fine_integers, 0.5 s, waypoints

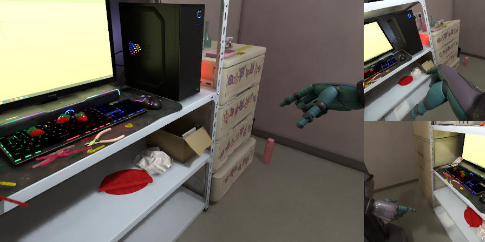R 238 339 149, -44 63 -63, 83 56 -2, 72, tips 15 -12 123, 15 106 124, 6 44 75, -10 40 66, -22 39 60. Camera -321 243 374, 71 54 -45, 61 -79 2
23834,33896,14868,-10896,-20340,-4955,7194,1510,-1230,12298,1537,10552,12377,597,4375,7453,-976,4038,6631,-2168,3913,6004

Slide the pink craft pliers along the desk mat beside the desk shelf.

23860,33878,8949,-10887,-20355,-4970,7076,1492,-1200,12307,1560,10563,12422,598,4393,7463,-975,4058,6650,-2128,3981,6077
